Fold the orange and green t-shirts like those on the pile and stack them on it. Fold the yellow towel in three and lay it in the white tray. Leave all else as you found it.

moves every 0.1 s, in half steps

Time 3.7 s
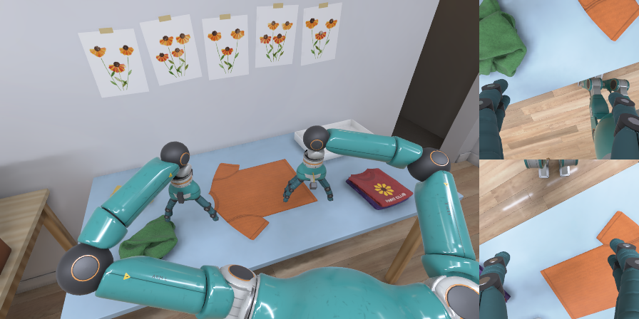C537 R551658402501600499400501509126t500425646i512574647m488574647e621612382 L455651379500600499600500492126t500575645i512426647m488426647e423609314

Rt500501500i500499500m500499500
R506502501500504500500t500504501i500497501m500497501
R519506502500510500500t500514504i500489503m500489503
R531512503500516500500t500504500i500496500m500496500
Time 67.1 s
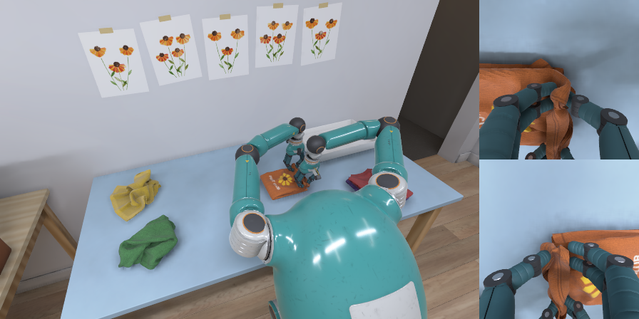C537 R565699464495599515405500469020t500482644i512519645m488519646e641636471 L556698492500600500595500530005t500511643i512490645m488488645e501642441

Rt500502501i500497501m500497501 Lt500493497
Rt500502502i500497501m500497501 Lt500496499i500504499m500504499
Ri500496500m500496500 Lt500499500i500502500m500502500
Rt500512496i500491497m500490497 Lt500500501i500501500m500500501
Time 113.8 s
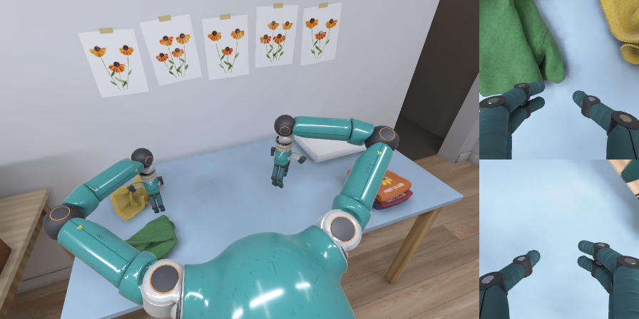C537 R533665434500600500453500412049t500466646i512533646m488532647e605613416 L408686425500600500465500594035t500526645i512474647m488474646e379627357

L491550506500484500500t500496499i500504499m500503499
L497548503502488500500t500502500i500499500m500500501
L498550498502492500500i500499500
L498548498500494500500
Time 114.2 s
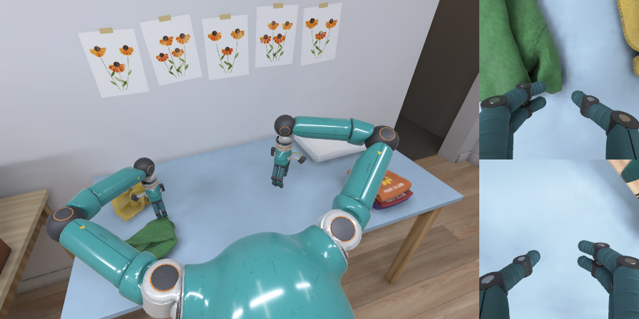C537 R533665434500600500453500412049t500466646i512533646m488532647e605613416 L407697426500600500456500590033t500526645i512475646m488475647e378630358

L502540498
L501528496500498500500
L501514496m500500499
hold
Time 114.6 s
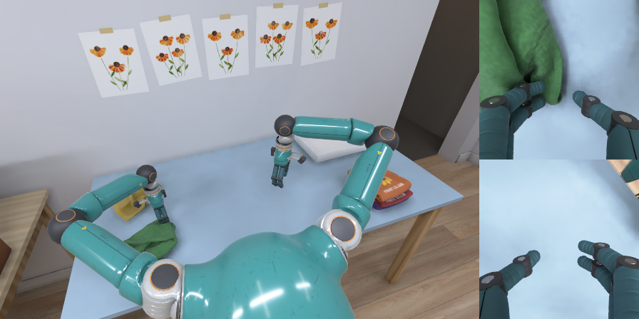C537 R533665434500600500453500412049t500466646i512533646m488532647e605613416 L407704425500600500454500589035t500527645i512475646m488475647e378632358

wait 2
L500502500
hold
L500504500
hold
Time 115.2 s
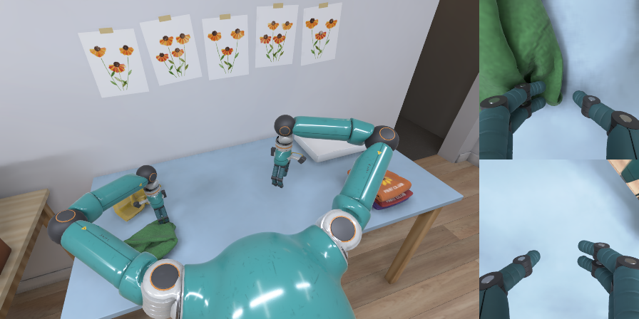C537 R533665434500600500453500412049t500466646i512533646m488532647e605613416 L407704425500600500454500589035t500527645i512475646m488475646e378633358

L500504500
hold
L500504500
Lt500497500i500502500m500502500
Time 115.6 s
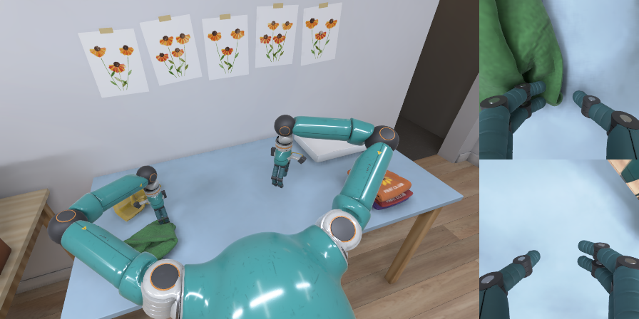C537 R533665434500600500453500412049t500466646i512533646m488532647e605613416 L407705425500600500454500589034t500527645i512475646m488475646e378633358

Lt500494499i500505499m500504499
Lt500498500i500502500m500502500
Lt500493498i500506499m500506499
L500504500t500499501i500502501m500501501
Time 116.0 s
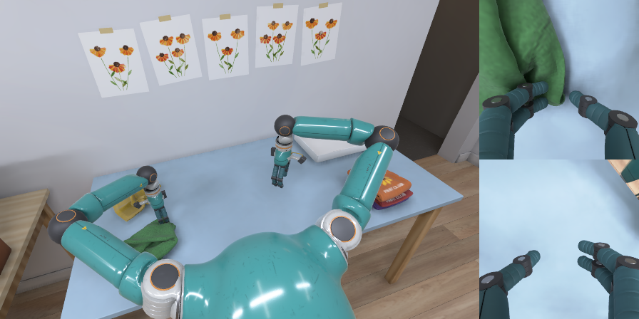C537 R533665434500600500453500412049t500466646i512533646m488532647e605613416 L407705425500600500454500589024t500521644i512479646m488479646e378633359

Lt500496499i500503499m500503499
Lt500487496i500510497m500510497
L498504502t500497500i500502500m500502500
Lt500492498i500507499m500507499
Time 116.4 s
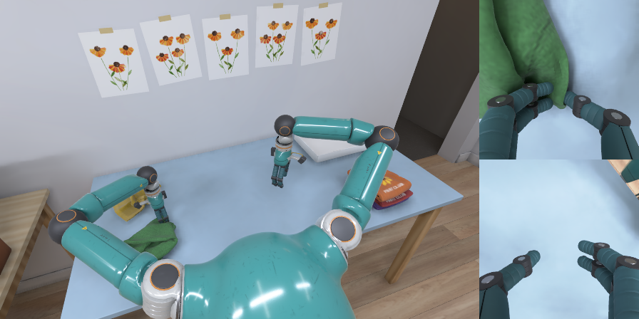C537 R533665434500600500453500412049t500466646i512533646m488532647e605613416 L407705425500600500454500589012t500514643i512485644m488484645e378633359

L500502500t500484493i500514496m500514496
L500504500
Lt500493497i500507498m500507498
Lt500499500i500502500m500502500
L500504500t500502502i500500501m500500501
Lt500503503i500498502m500498502
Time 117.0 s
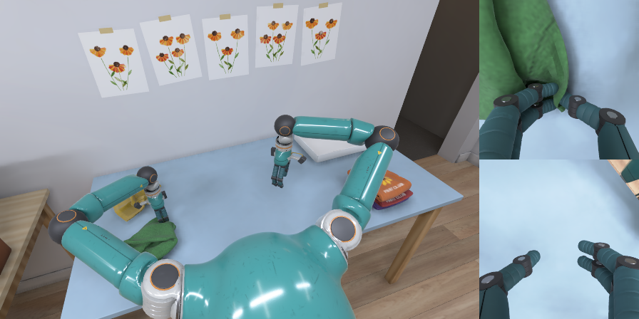C537 R533665434500600500453500412049t500466646i512533646m488532647e605613416 L407706425500600500454500589000t500507641i512491643m488491644e378633359

Lt500503502
Lt500503502i500497502m500498501
L500506500t500503501i500496502m500498501
Lt500504502i500494503m500497502
Li500495504m500497502
L500504500t500500501i500498503m500500501
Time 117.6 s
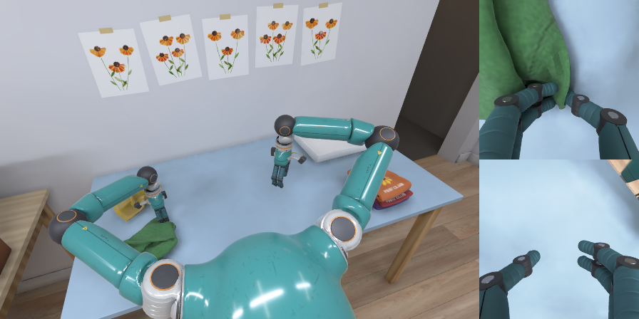C537 R533665434500600500453500412049t500466646i512533646m488532647e605613416 L407706426500600500454500589006t500513645i512491644m488488646e378633359

Lt500491497i500502500m500507498
Lt500481491i500510496m500515494
Lt500479489i500513494m500517492
Lt500481489i500514494m500516492
Lt500475484i500519491m500521489
Lt500474482i500520490m500522488
hold
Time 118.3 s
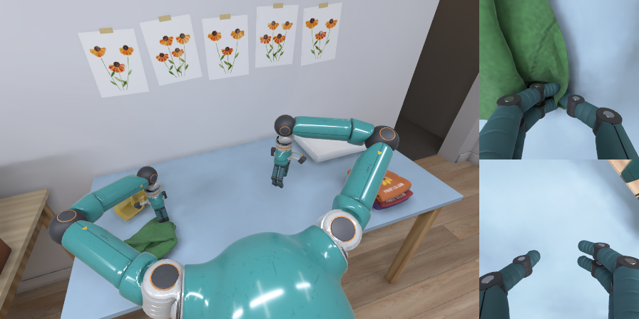C537 R533665434500600500453500412049t500466646i512533646m488532647e605613416 L407706425500600500454500589000t500506643i512493644m488494645e378633359

hold
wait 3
R500500498500500502500t500499500i500501500m500501500 L500490500504500499500
R502502498501498506500t500498500i500502500m500502500 L502472500506500499500
R503502495504498509500 L506450499510502498500
